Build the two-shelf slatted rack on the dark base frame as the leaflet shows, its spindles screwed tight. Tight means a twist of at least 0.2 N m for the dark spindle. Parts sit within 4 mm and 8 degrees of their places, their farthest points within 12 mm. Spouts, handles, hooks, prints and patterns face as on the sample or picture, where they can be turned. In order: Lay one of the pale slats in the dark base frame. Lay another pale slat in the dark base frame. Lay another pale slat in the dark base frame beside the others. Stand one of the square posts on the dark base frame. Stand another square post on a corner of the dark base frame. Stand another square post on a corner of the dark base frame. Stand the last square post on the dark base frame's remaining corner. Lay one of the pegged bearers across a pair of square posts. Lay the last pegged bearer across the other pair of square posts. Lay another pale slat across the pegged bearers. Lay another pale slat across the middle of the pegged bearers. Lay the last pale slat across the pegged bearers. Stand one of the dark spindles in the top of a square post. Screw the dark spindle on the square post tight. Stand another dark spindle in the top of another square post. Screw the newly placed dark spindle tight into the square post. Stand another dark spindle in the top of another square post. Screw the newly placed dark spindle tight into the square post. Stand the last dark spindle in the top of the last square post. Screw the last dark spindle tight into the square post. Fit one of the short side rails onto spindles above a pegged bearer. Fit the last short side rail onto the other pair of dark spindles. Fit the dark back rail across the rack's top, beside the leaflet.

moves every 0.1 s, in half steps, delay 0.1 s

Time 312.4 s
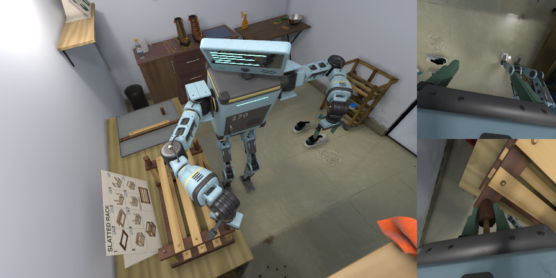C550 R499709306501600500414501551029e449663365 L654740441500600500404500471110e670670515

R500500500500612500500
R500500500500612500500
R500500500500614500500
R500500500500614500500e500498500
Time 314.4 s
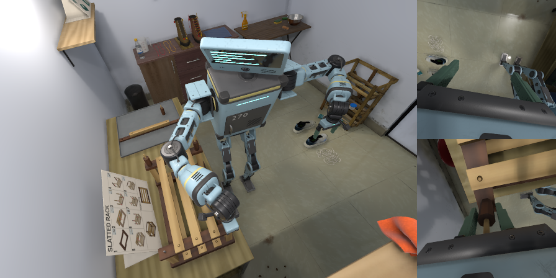C550 R499709307502600500455500589038e449662365 L654740441500600500404500471110e670669515

R500498500500386500500e500494500
R500498500500388500500
R500498500500388500500
R500502500500388500500
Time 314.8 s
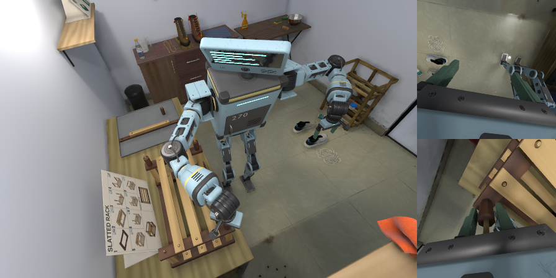C550 R499709307501600501403501526038e449662365 L654740441500600500404500471110e670670515

R500502500500388500500e500496500
R500500500500386502500
R500498500498386500500
R500500500500386500500
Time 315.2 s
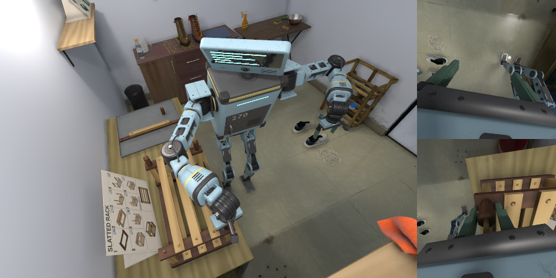C550 R500709307501600501417501445038e450662365 L654740441500600500404500471110e670670515

R498500500500388500500e500496500
R500500500500388500500
R500500500500386500500
R500502500500386502500
